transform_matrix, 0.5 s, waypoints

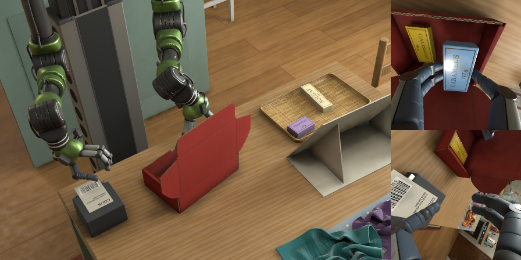R 473 -272 167, 53 53 -66, 41 53 75, 54, tips 0 -36 134, 12 35 135, -12 35 135. L 498 54 116, 30 -4 -95, -12 99 -8, 47, tips 0 35 145, 12 -29 147, -12 -29 147. Base. Camera 1532 -592 1293, -63 38 -68, 57 82 -7
right matrix: -0.744 0.405 0.531 0.473 0.665 0.527 0.530 -0.272 -0.065 0.747 -0.662 0.167; gripper: 0.054; thumb: 0.000 -0.036 0.134; index: 0.012 0.035 0.135; middle: -0.012 0.035 0.135
left matrix: -0.944 -0.123 0.305 0.498 -0.143 0.989 -0.044 0.054 -0.296 -0.085 -0.951 0.116; gripper: 0.047; thumb: 0.000 0.035 0.145; index: 0.012 -0.029 0.147; middle: -0.012 -0.029 0.147
base: 0.000 0.000 0.000

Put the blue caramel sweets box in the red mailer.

right matrix: -0.745 0.405 0.531 0.474 0.664 0.527 0.530 -0.272 -0.065 0.747 -0.661 0.167; gripper: 0.055; thumb: 0.000 -0.037 0.133
left matrix: -0.979 -0.148 0.142 0.510 -0.146 0.989 0.023 0.030 -0.143 0.001 -0.990 0.033; gripper: 0.032; thumb: 0.000 0.025 0.144; index: 0.012 -0.020 0.145; middle: -0.012 -0.021 0.145
